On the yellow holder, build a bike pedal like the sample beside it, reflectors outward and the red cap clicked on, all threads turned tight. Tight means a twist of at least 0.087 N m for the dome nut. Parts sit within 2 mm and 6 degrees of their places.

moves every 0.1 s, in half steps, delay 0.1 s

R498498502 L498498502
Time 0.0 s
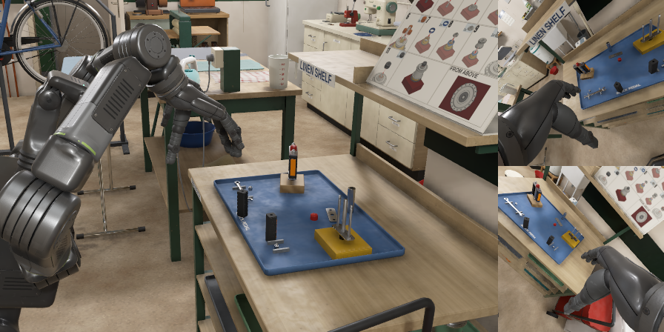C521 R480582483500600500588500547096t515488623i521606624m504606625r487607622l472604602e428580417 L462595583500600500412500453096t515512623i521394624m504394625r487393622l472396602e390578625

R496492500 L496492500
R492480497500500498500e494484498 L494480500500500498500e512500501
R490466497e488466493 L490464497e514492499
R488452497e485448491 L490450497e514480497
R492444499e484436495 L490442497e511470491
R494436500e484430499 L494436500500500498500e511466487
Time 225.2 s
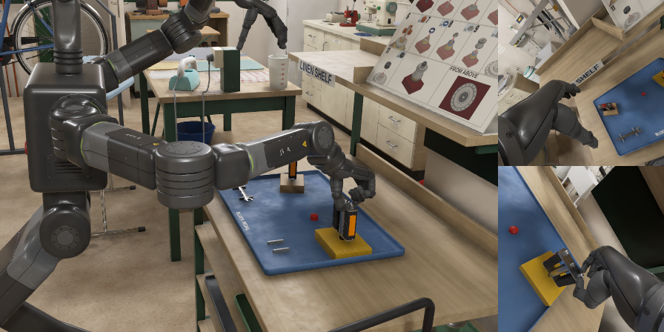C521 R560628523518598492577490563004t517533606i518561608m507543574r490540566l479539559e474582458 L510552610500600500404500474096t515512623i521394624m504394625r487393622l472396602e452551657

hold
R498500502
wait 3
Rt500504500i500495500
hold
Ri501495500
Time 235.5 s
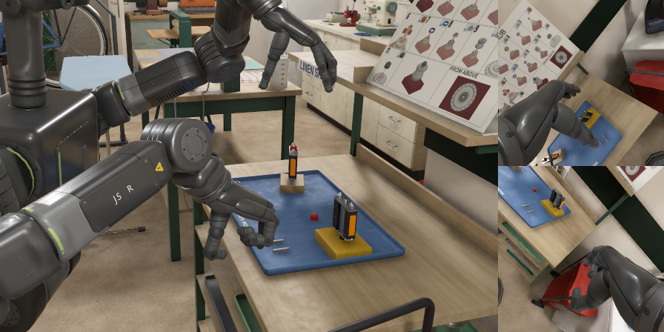C521 R499603429500600500587500550032t516515609i515580610m506543574r490540566l478539559e428574360 L523552493500600500400500509096t515512623i521394624m504394625r487393622l472396602e485551557

Lm502500500r502563465l506558492
Li502500500r503549448l507559464
Lr502524456l505535455
Ll501508466
Lr500500495l500499486
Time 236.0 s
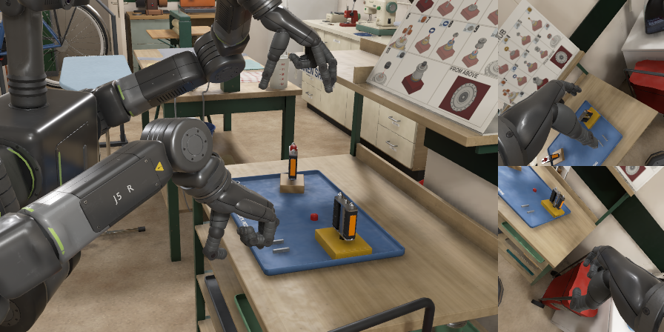C521 R499603429500600500587500550032t516515609i515580610m506543574r490540566l478539559e428574360 L523552493500600500400500509096t515512623i524395624m506394625r490460572l479462569e485551557

L498498504t500499500i500504501m500502500r500499496l501500494
L495510518500498500500t500493501i500510501m500507500e496500522
L489526539t500489501i500514501m500512500e490500555
L483546567500494500500t500485501i500512500m500512500r500500499e479500591
L480558587500492500500t500487500i500511500m500512500e466498614
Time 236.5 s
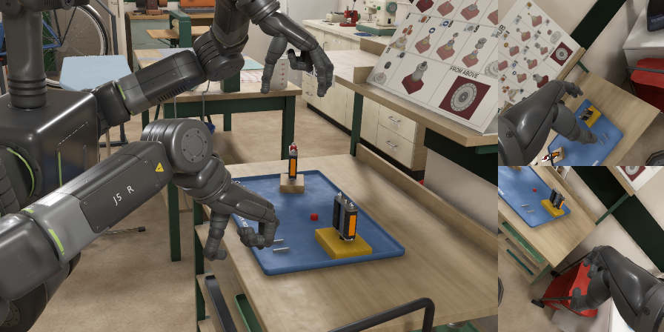C521 R499603429500600500587500550032t516515609i515580610m506543574r490540566l478539559e428574360 L522555497500600501400500508084t515504624i524407626m506403625r490460566l479461560e484551562

L477570597500492500500t500488500i500511500m500512500e453500623
L475574600498492500500t500487500i500512500m500512500e447508619
L475576600498492500500t500486500i500511500m500512500e450528609
L475576602500490500500t500489500i500512500m500512500e453544599
L477576603500490502500t500490500i500511500m500512500e451554593
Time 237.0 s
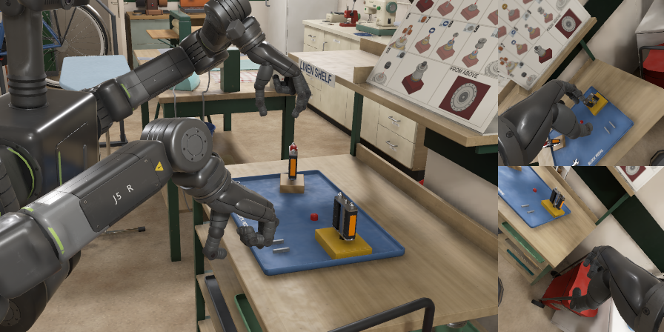C521 R499603429500600500587500550032t516515609i515580610m506543574r490540566l478539559e428574360 L517573520501600500400501501046t515484624i524424626m506421625r490460566l479461560e474552589

L477576603500492502500t500491500i500506500m500511500
L477576601500492500500t500498500i500504500m500505500
L475576602502492500500t500497500m500503500
L475576600500490500500i500503500
L475574600500490500500t501489497i499506498m500506498r500500498l500500499
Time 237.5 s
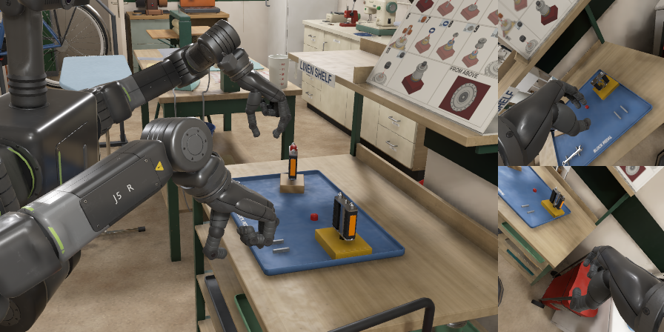C521 R499603429500600500587500550032t516515609i515580610m506543574r490540566l478539559e428574360 L511591544500600500400500494027t515476624i524433626m506433625r490460566l479461560e460566610

L477574599500492500500t500498500i500500499m500501500r500500499l500499500
L477576601502492500500i500499500r501500500l500500501
L477576601500492500500r500500501l500500501
L475576598500490500500
L477574599500490500500
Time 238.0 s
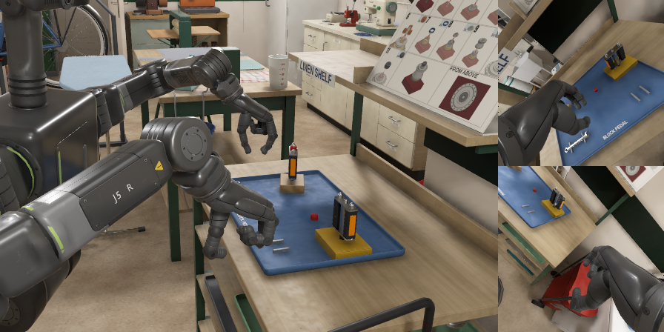C521 R499603429500600500587500550032t516515609i515580610m506543574r490540566l478539559e428574360 L506610568500600500401500486023t515473624i524434625m506434625r490460566l479461560e437578625

L477576599500490500500
L477576601500492500500
L477576599500492500500
L477576601502492500500
L479574597502490500500e430502499
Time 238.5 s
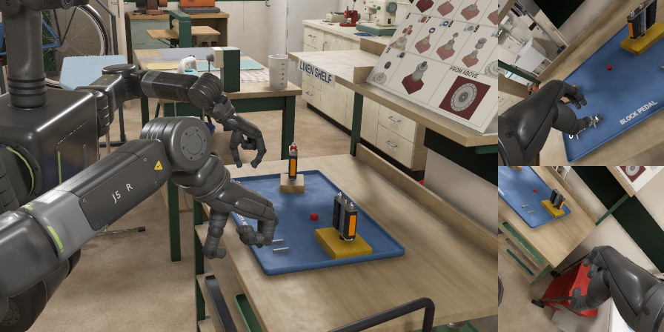C521 R498603429500600500587500550032t516515609i515580610m506543574r490540566l478539559e428574360 L500628591500600499402500479024t515473624i524434625m506434625r490460566l479461560e412582630

L480568585500492500500e446504496
L485562567500494500500
L491554543
L497552520
L500536504
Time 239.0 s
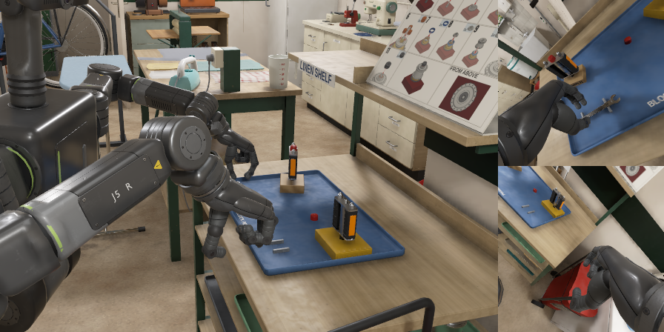C521 R498603430500600500587500550032t516515609i515580610m506543574r490540566l478539559e428574360 L496644608500600500403500475024t515473624i524434625m506434625r490460566l479461560e400582629

L500518498
L500502498500498498500
L500498498
hold
hold
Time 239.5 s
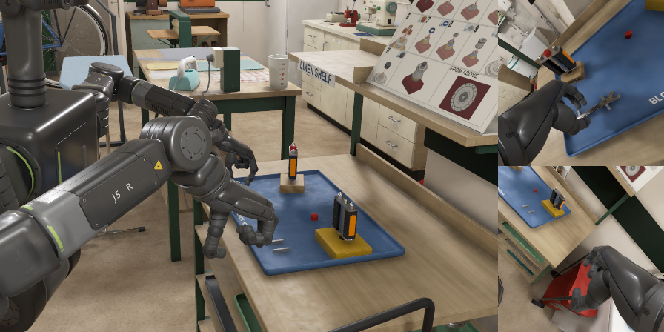C521 R498603430500600500587500550032t516515609i515580610m506543574r490540566l478539559e428574360 L496648609501600500403500474024t515473624i524434625m506434625r490460566l479461560e400582629

hold
hold
L502496498
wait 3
L504510498502500498500
L504520496502502494500
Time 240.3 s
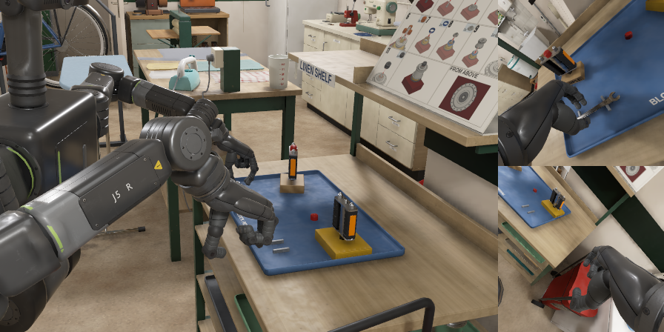C521 R498603430500600500587500550032t516515609i515580610m506543574r490540566l478539559e428574360 L497647608501600500403501474024t515473624i524434625m506434625r490460566l479461560e400582629

L504524496
L502518496
L500514498
L500510498
L500506500
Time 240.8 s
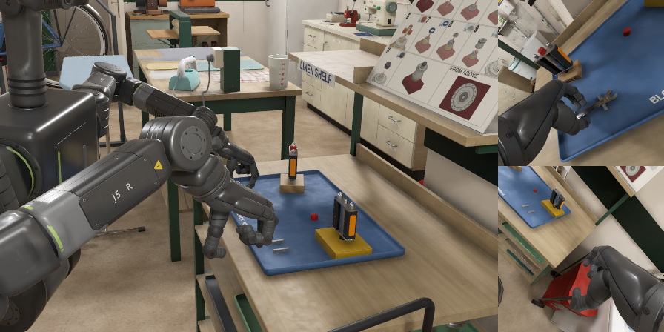C521 R498603430500600500587500550032t516515609i515580610m506543574r490540566l478539559e428574360 L497652608503600501403503475024t515473624i524434625m506434625r490460566l479461560e402582629

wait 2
L500498498
hold
Lt500494500i500505500m500505500
hold
Lt500494500i500505500m500505500
Lt500495500i500505500m500505500
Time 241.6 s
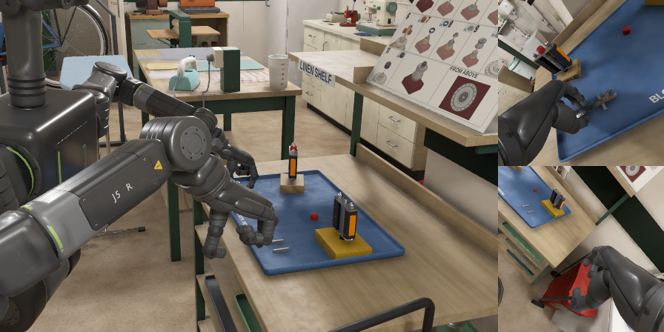C521 R498603430500600500587500550032t516515609i515580610m506543574r490540566l478539559e428574360 L497653608503600501403503475016t515469625i524438625m506437625r490460566l479461560e402582629

Lt500496500i500505500m500505500
Lt500495500i500505500m500505500
Lt500499500i500502500m500501500
Lt501491497i499503498m500503498r500500499l500500499
Lt501484494i498507497m500506496r500500497l501500497
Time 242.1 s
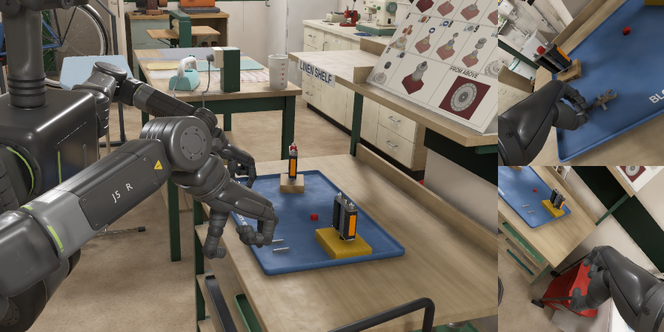C521 R498603429500600500587500550032t516515609i515580610m506543574r490540566l478539559e428574360 L497653608503600501403503475008t515466625i524442626m506442626r490460566l479461560e402582629

Lt502479491i498509496m500509495
L500494498t502481492r500500497
L500484498t502481493i498510497m499510496r500500497l501500497
L502466494500498500500i498510496
L507448486500494500500r500500497
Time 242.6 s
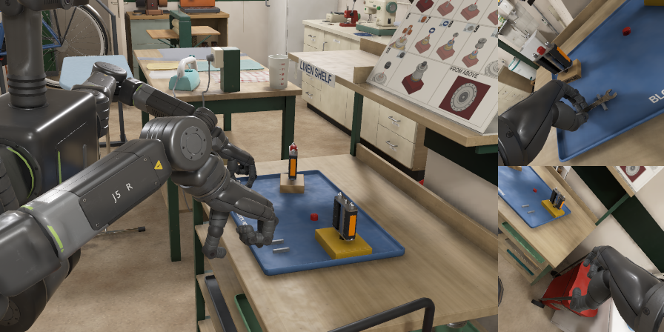C521 R498603430500600500587500550032t516515609i515580610m506543574r490540566l478539559e428574360 L497652608503600501403503475006t515463624i523442625m507442625r490460562l479461557e402582629

L519438461500484500500r500500497l500500498
L535442426500472502500
L550448397500460502500r500499497l500500498
L557452384498456504500
L559452382500454502500
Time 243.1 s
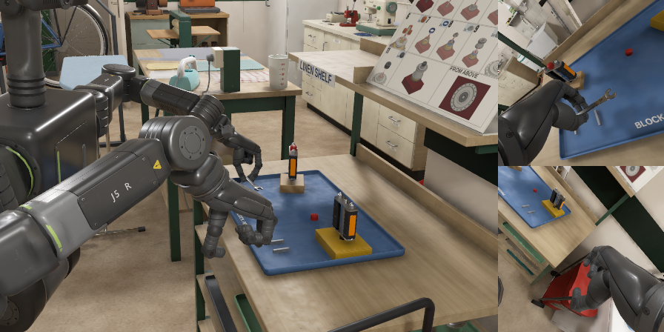C521 R498602430500600500587500550032t516515609i515580610m506543574r490540566l478539559e428574360 L502640597502600501409502459006t515464624i523443625m506443625r490460558l479461553e413582630

L557452382500452502500r499499499l500499499e682492447
L555456384502452500500e680484425
L555458382502452500500e671480406
L555464380502452502500i499509497r500498499l500499499e658482389
L555468378500452502500e639458374
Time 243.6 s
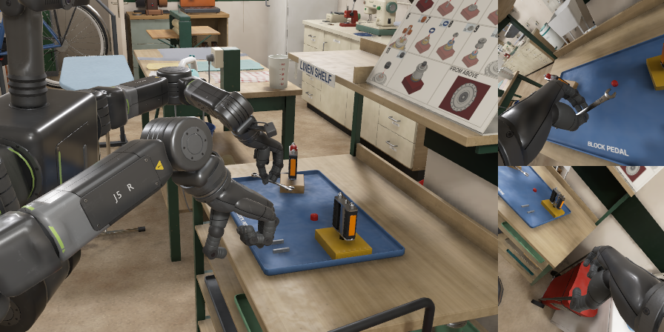C521 R499603429500600500587501550032t516515609i515580610m506543574r490540566l478539559e428574360 L516630569501600501431502428006t515464624i523443625m506443625r490459557l478460552e455581616

L555472376500452500500e620432360
L555474378502452498500e599414349
Re502500500 L553474379504452498500e578416337
L553476383504454498500e558428334
L543486401502460498500e537448354
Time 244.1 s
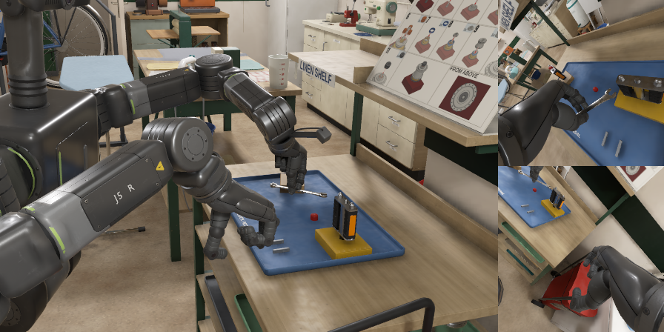C521 R499603429500600500587501550032t516515609i515580610m506543574r490540566l478539559e428574360 L529623540499600503464502407006t515463624i524442625m506443625r490457556l478459551e482566583

L531502428500472498500e522470385
L517510461500484498500e511488431
L507508486
hold
hold
